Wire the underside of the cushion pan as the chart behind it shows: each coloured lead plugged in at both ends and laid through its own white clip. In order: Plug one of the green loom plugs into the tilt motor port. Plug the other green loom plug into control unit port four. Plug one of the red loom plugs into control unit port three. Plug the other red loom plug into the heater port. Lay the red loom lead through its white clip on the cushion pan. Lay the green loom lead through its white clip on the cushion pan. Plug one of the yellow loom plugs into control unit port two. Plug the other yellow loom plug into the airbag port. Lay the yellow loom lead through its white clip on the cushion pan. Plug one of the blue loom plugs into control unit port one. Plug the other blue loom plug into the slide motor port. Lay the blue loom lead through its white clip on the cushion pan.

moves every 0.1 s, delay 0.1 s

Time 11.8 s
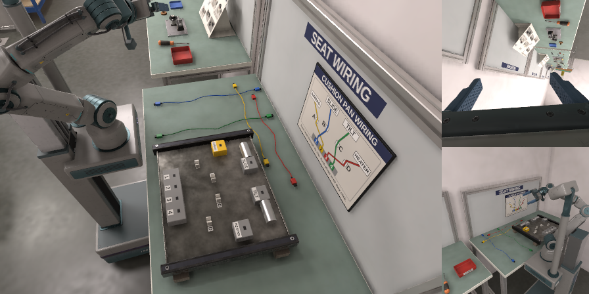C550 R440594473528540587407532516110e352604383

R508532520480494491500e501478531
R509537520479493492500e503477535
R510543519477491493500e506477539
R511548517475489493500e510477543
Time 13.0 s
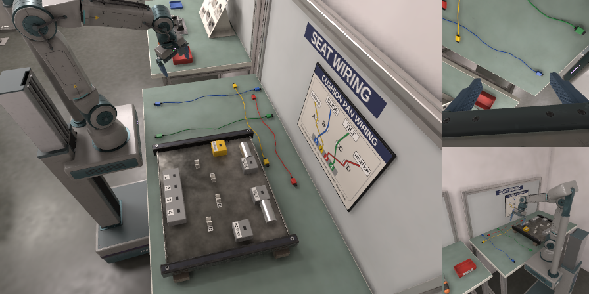C550 R451657486503596528434523428110e372580435

R494560480486477515500
R490556478490477517500
R486552477493478518500e548510524
R483548477496479519500e548513518
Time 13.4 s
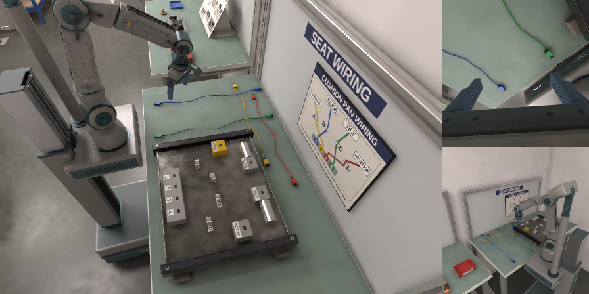C550 R449682478476597504461494408110e391582451

R482542477498480519500e546516514
R480537479500482519500e543517511
R479532481502484519500e540518508
R480528482504486518500e537519505
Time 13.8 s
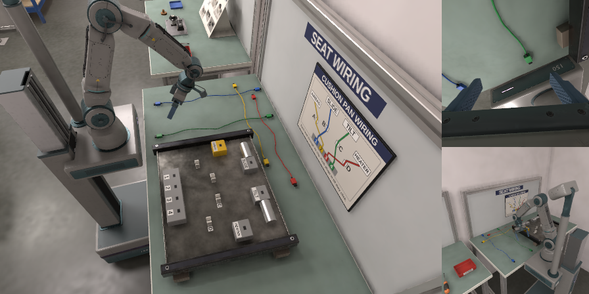C550 R441701469451587489493484402110e411588457

R481524484505488516500e533518502
R482519487505490514500e528516501
R483515489505492513500e524515500
R486512491504494511500e520513499
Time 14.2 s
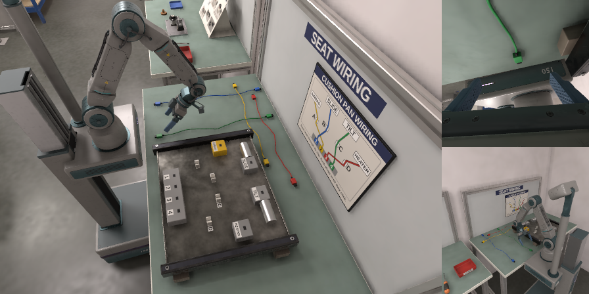C550 R433712462434573484515492401110e425596459

R490509493503495508500
R493506496503497505500
R496503498502498503500
hold
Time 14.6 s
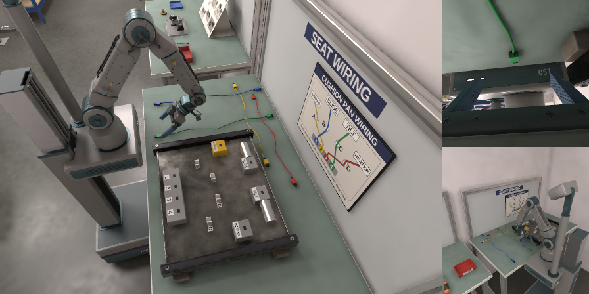C550 R429716459426565482523499403110e432601458

hold
R500500500
hold
R499501499500500500460
R494508499500499500460
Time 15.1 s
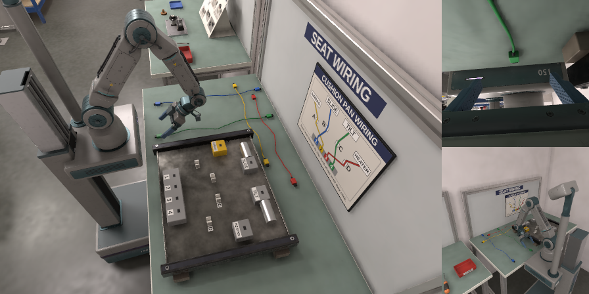C550 R428716459426564482524500403110e433601458

R490517498500498500460
R489522498500497500472
R491522498500497500500
R494519498
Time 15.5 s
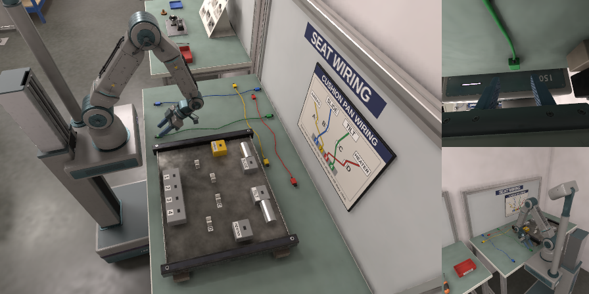C550 R424723458426564480527500404042e437605461

R497515499
R500509499
R500505500
hold
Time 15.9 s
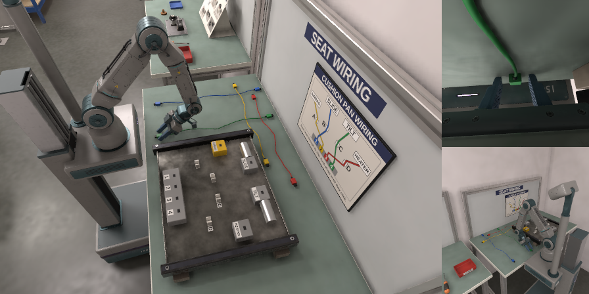C550 R423729458426564479527500404042e440608462

R501503500500500499460
R501503500500500499460
R500503500500500499465
hold
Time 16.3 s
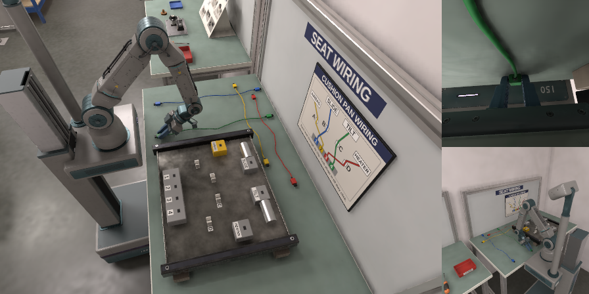C550 R424729458426564479527500404018e440608462

hold
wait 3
R500490499
R502476497
R512466488500500498500
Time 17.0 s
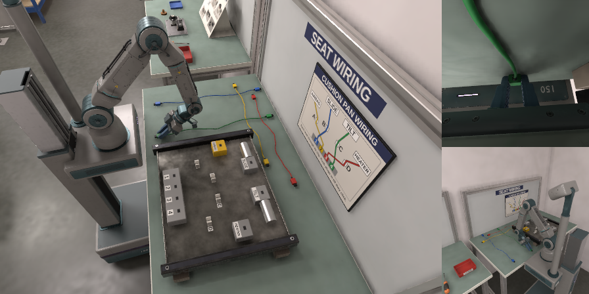C550 R424727458426564479527500404018e439607461

R525465478501500496500
R536467470502500490500
R542470466503500484500
R545472464504500480500
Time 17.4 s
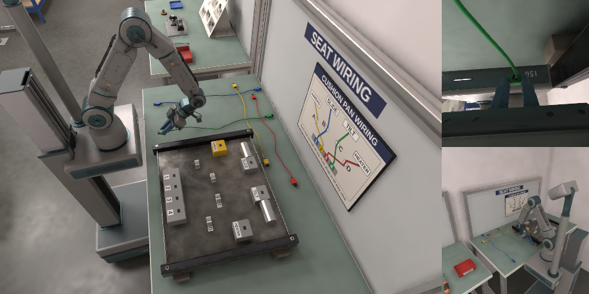C550 R433713450432570480527500404018e428597454

R547474464505500478500
R548477463505500477500
R549478462505500476500
R550481462505500476500
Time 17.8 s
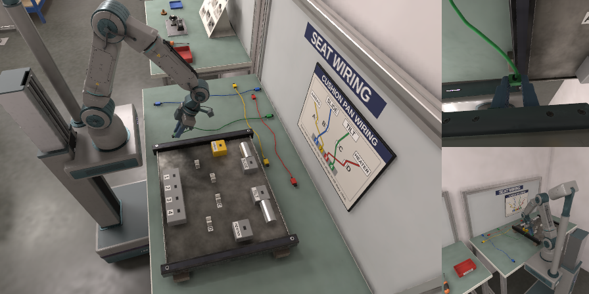C550 R453702434457589487526498404018e415589445

R551484461505500476500
R552488461506500476500
R553491460506500476500
R553494459506501476500
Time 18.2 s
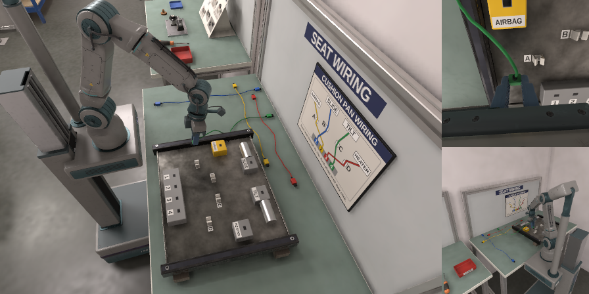C550 R477694416494600496525498403018e411587437

R554497459506501476500
R554499459506501477500
R554499459506500477500
R553500460506500476500
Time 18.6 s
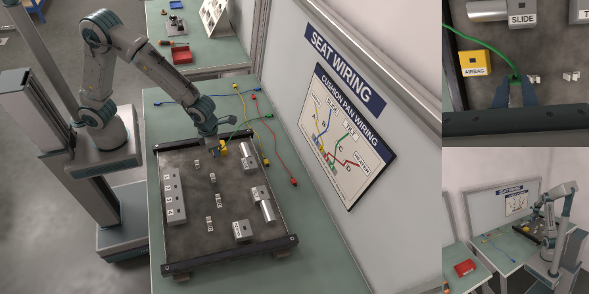C550 R497692401523597504524498403018e415590429

R553500460506501476500
R552500459506501478500
R551502460506501480500
R544506465504500486500
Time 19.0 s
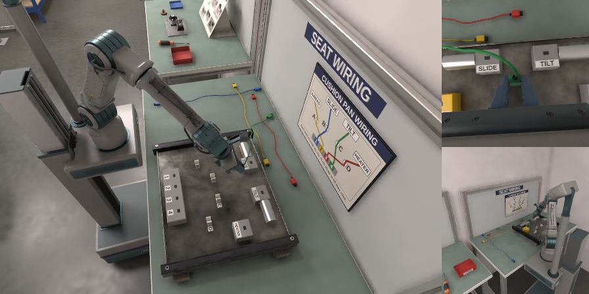C550 R519692383552584511523499403018e422598412

R535511472503500492500
R522516485
R510519495501501498500
R502513500
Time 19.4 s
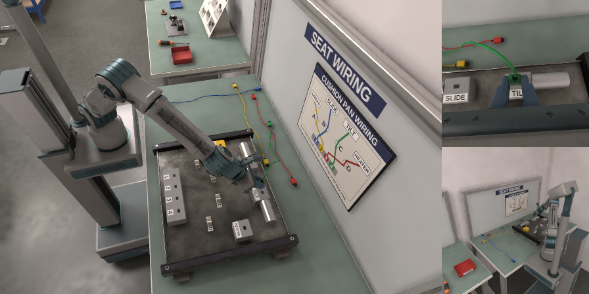C550 R534696371563576515523500403018e429609399

hold
hold
hold
hold
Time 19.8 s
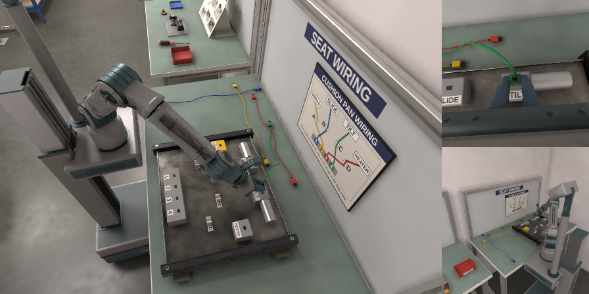C550 R534699371564575515522500403018e429611397

R500501501
hold
R501500501
hold
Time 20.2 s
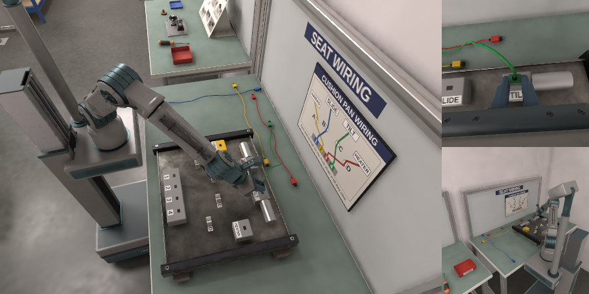C550 R535699371564575515522500403018e429611397

R500500501
hold
R500500500
R501503499
R502507499500499499500
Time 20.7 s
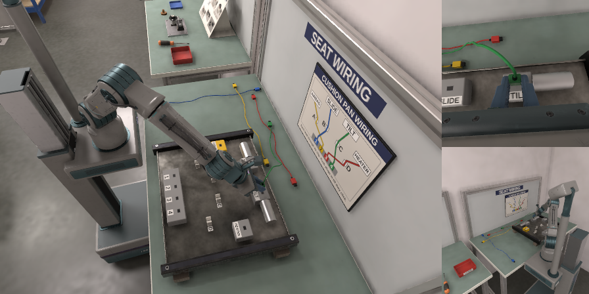C550 R535699371564575515522500403018e430611397

R502510499
R501509499501500499500
R502507500
R502507500500500499500
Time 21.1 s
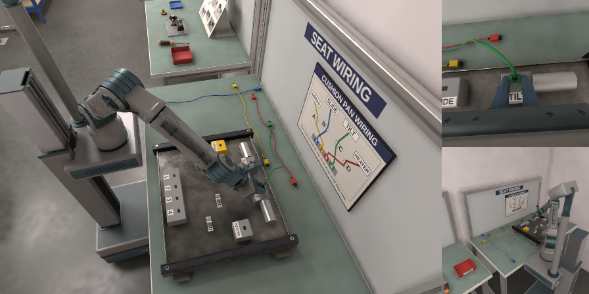C550 R536703371565574516523500403018e430613395

R502507500
R501507501
R501509501500500501500
R501510501500500502500
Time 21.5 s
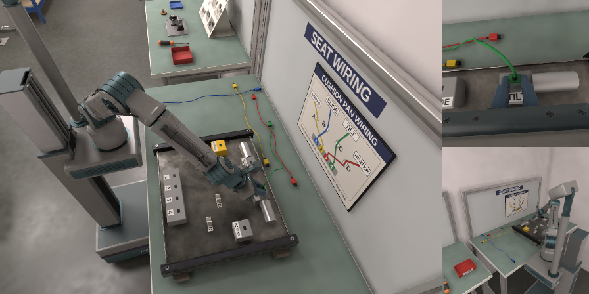C550 R536705371566574515523500403018e430615393

R501512501
R502513501500500503500
hold
hold
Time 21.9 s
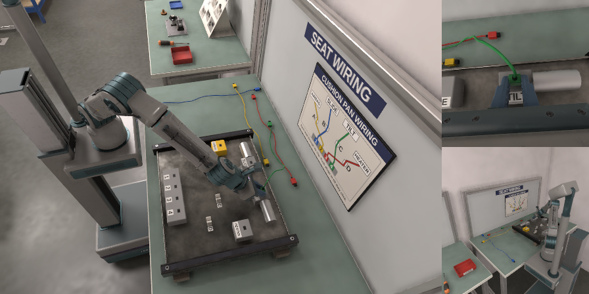C550 R536706371565575515523500403018e431616393

R501506501500500500500
R501503501
R501501501501500500500
R501500501
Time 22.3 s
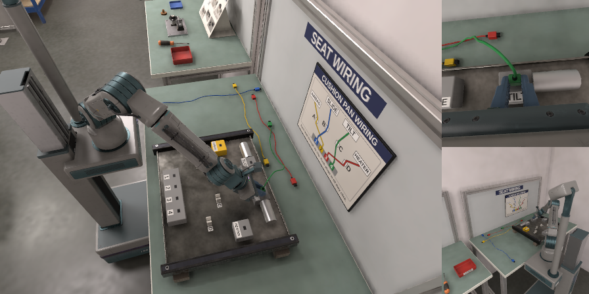C550 R536706371565574515523500403018e431615393

hold
hold
R501500501500499499518
hold
R500500500500500500500
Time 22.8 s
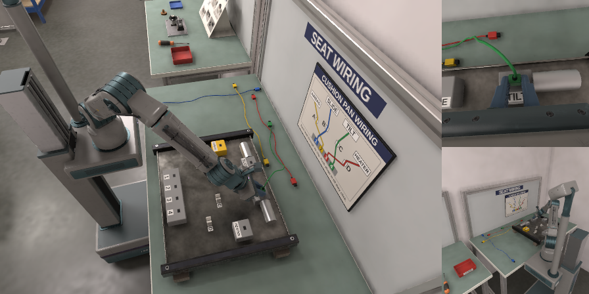C550 R536706371565574516523500403032e431615393

hold
R494495499
R484487496
R476480499
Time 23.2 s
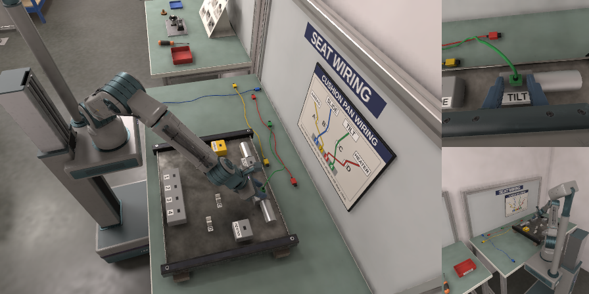C550 R535706371565574516523500403036e430615393

R473478508501501500500
R478483525506504503500
R485490544513509506500
R492496557520515510506
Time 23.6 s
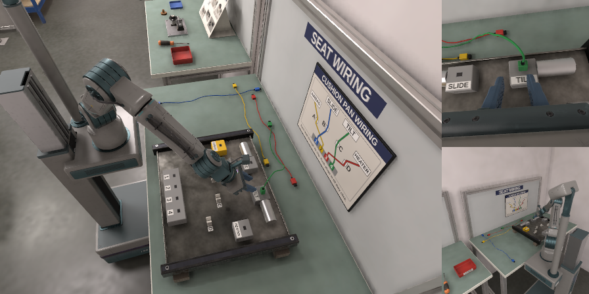C550 R525697374565574516521503402036e422605397

R497500561526520514500
R500502560528523516500
R502502559528524518500
R505501559527524519500
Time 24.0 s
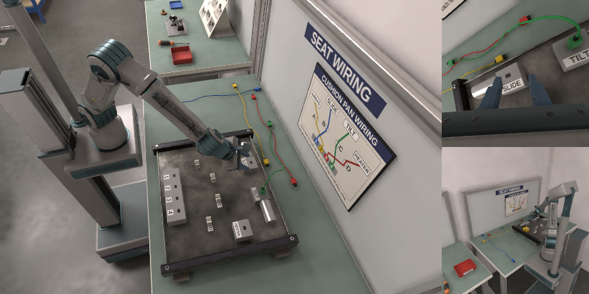C550 R523697399556578526490538408042e424600410

R509501559525525520500
R514503557524525521500
R520505554523525522500
R525508551522526523500
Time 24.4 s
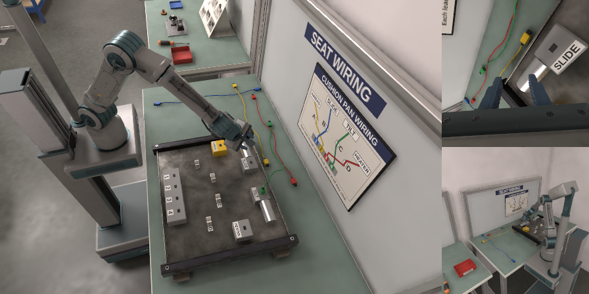C550 R526697424544581538447558438042e431601422

R528510550521526524500
R529512549520526525500
R530513547518525526500
R531514546517525527500
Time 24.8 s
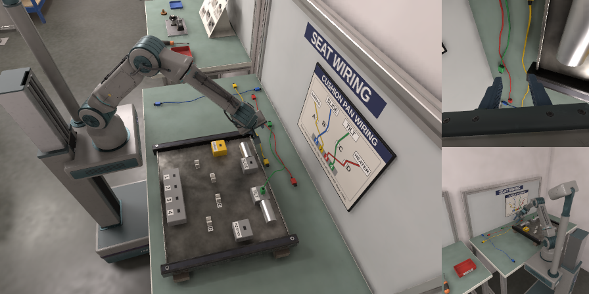C550 R537701446531581549412544482042e445611432

R532515547515524527500
R531515544512520523500
R527515539508514515500
R520515527504508507500
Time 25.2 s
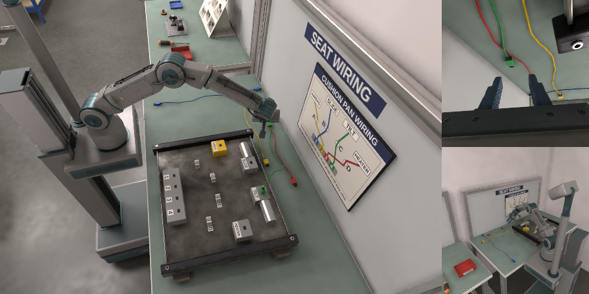C550 R551708465517580558402507519042e459630441

R511516515
R505513506
R502506501
R501501499500500500500
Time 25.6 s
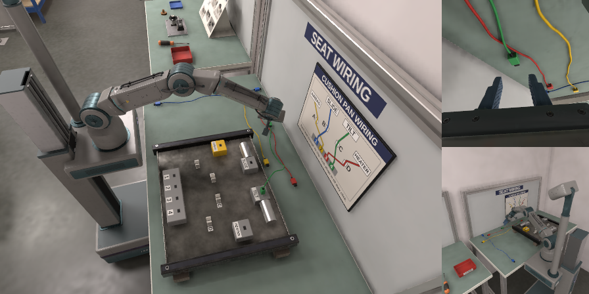C550 R556714473516579559403500526042e464640444

R500500499
hold
hold
hold
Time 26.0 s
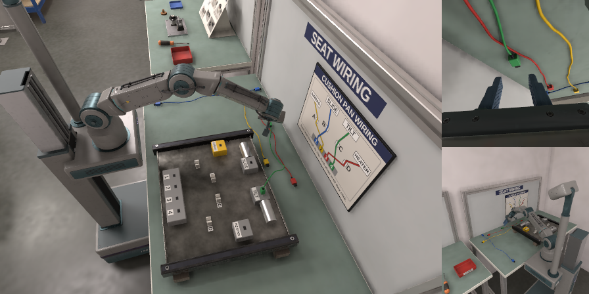C550 R556715473516579559403500526042e464641444

R500499499
hold
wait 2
R501508506505498499500
R502516511511496498500
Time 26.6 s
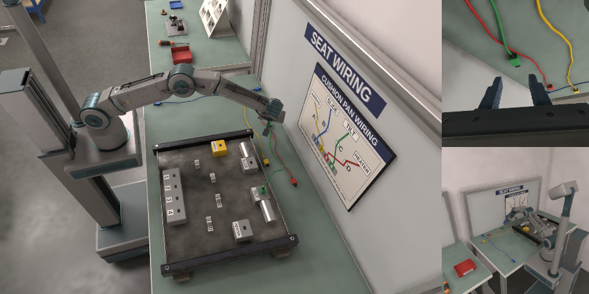C550 R556714473516579559403500526042e464640444

R503521512514494497500
R503519510513494497500
R501517506509497498500
R500515503504499499500
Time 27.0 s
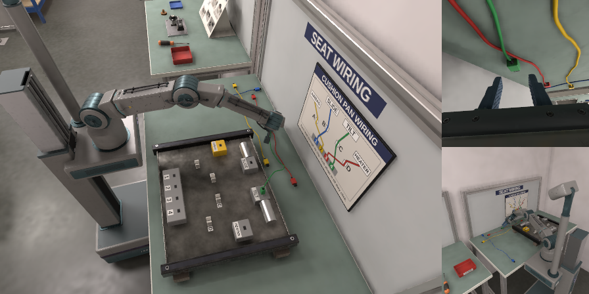C550 R557723478513566574402500517042e468654438

R500510501
R500506500
hold
hold
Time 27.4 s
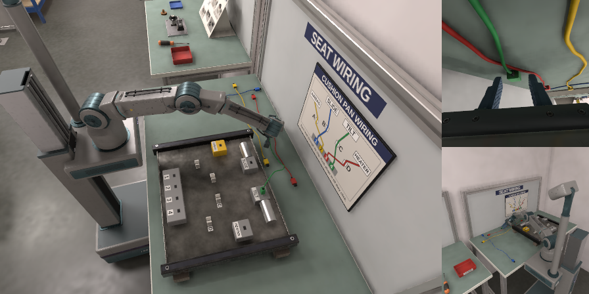C550 R558726478513564575401500517042e469656438

R500500500500500500460
R500501500500500500460
R500501500500500500460
R500500500
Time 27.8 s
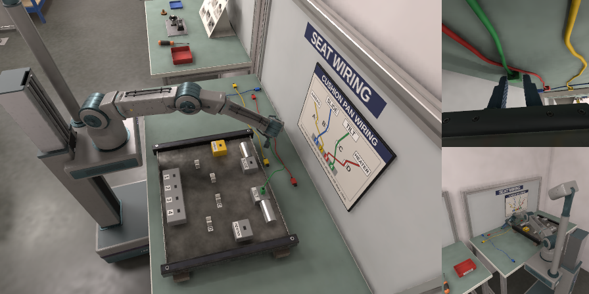C550 R558727478513564575401500517018e469656438

hold
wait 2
R499486499
R497473497
R488465485499499498500
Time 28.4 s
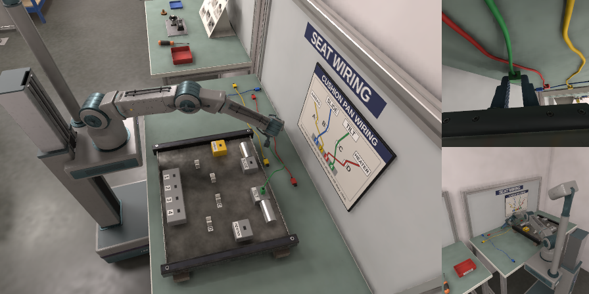C550 R557723478513564575401500517018e468654438

R478467472498498496500
R470468461496495491500
R464471457493492486500
R462474454490489481500
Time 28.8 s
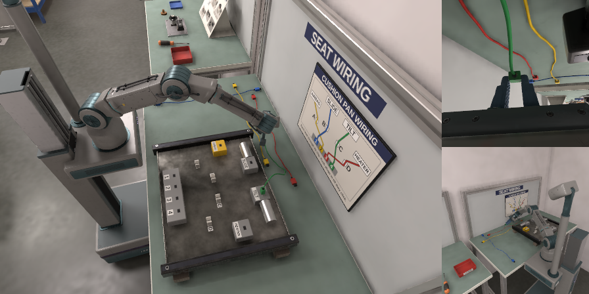C550 R546708463518567573402514511018e458629430

R462476453488487478500e464451486
R463477452487486477500
R463477452486486478500
R463476451484485479500
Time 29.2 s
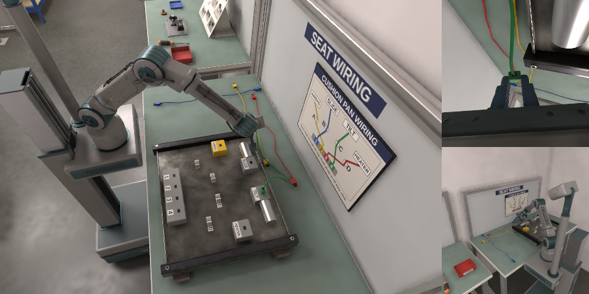C550 R532699445527571565410542491018e446614425

R463476452484485479500
R463477452483484480500
R462477451483484480500
R463476451482484481500
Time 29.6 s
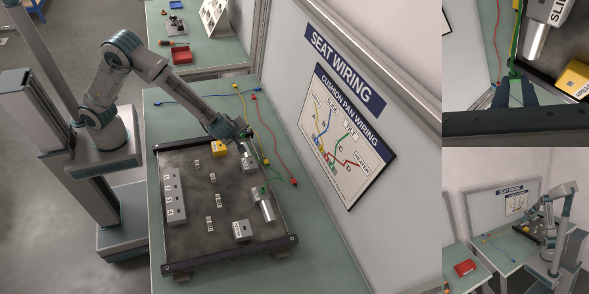C550 R516689425536575555432562461018e429599421

R463476452481485482500
R463477452481484483500
R462478452480484484500
R462479451479484485500
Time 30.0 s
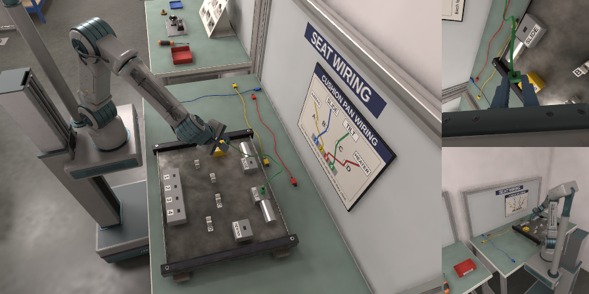C550 R500679404546577543461562431018e412590419

R462481451479484486500
R462489450479484487500
R462499450479485488500
R463513452478485489500
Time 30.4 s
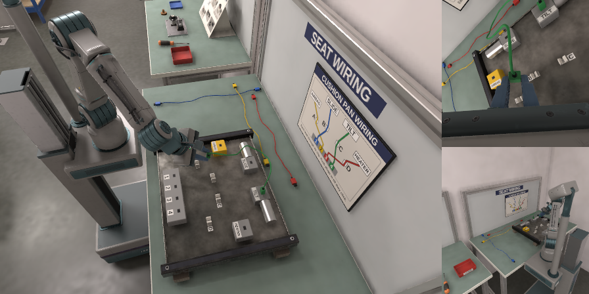C550 R484673383554578531491542410018e399586420

R464523453477484489500
R465532455479485491500
R466535457481488493500
R469535463486492495500
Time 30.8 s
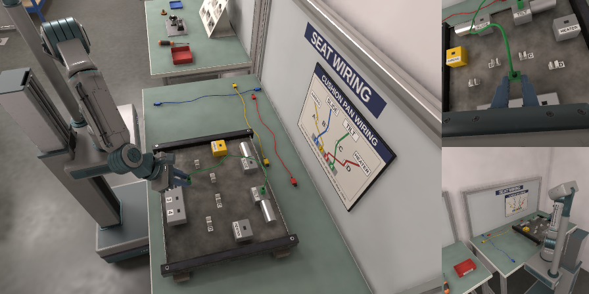C550 R469684363561577519516512402018e396587414

R474534470492495497500
R483530480496498499500
R493525491
R498514498
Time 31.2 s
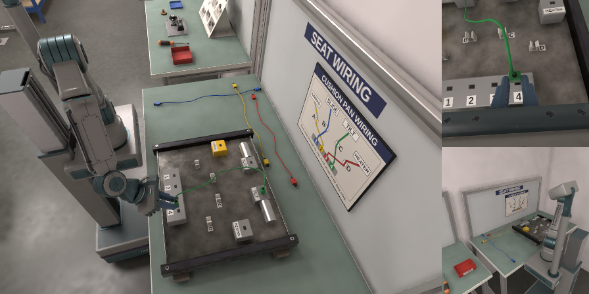C550 R460697352563576515522500403018e397592402

hold
hold
hold
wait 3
R500506500500499501500
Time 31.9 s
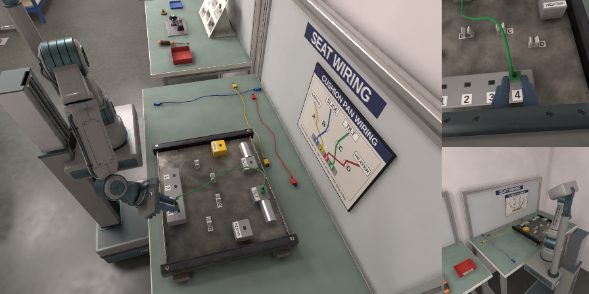C550 R460700352563577514522500403018e398593400

R501511500
R502511500
R503508501
R502506501
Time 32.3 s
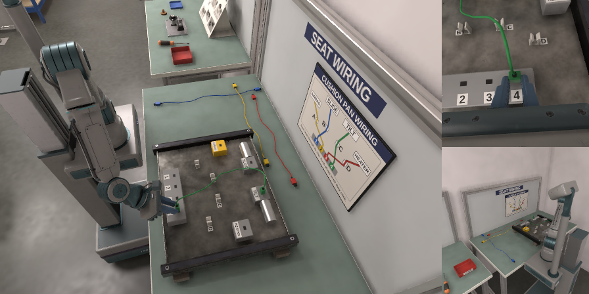C550 R460703352562577515523500403018e399594398

R500507500
R500508501500500501500
R501510501
R501511501499500503500
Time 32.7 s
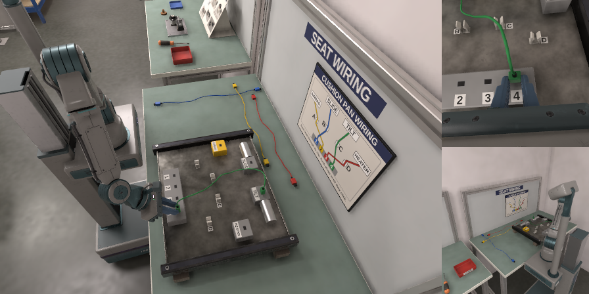C550 R460705352562577515523500403018e399595397

R501511501
R501508501
hold
R501505500501500502500
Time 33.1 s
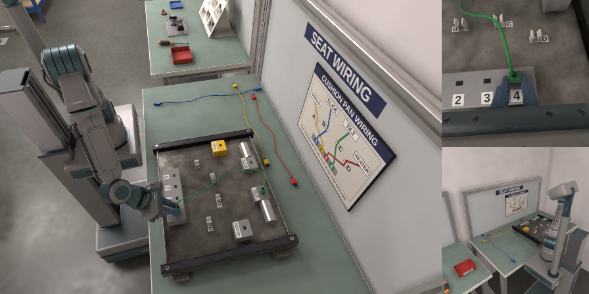C550 R460706352562577514523499403018e400596396

R500502500501500501500
R500501500
R500500500500500500500
hold
hold
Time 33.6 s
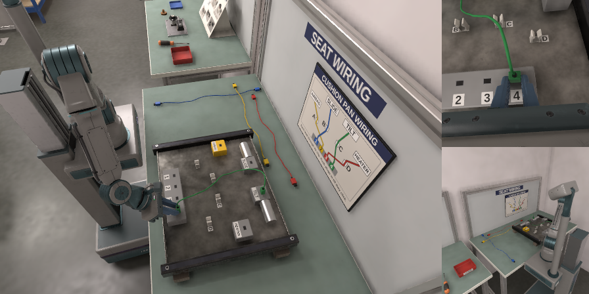C550 R460706352562577515523500403018e400596396

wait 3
R501500500
hold
hold
R501500500500500500518
hold
hold
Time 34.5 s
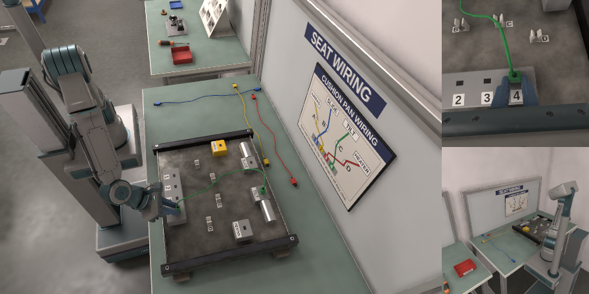C550 R460706352562577515523500403018e400596396

hold
R493495499
R483486496
R479480500
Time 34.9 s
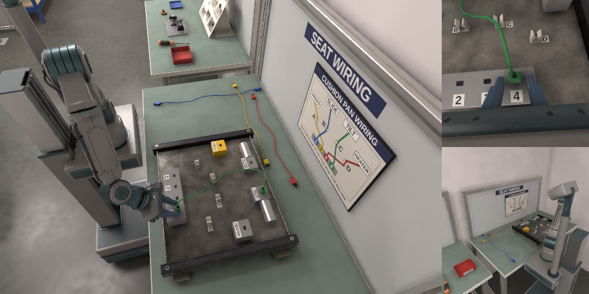C550 R460705352562577515523500403036e399595397

R483480509
R496484525502501501500
R512489543505502502500
R525495555508504504506
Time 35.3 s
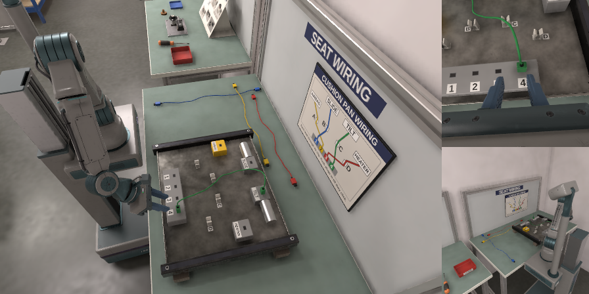C550 R453698356562577515522501403036e394590404

R530499559512507506500
R531501560516510509500
R531502560518511510500
R532502560519511512500
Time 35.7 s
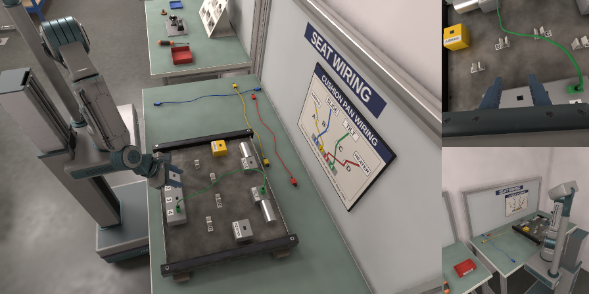C550 R465697380556580522512519403042e396586416

R532502560519512513500
R532501559518513513500
R531501560518513514500
R531501560517513515500
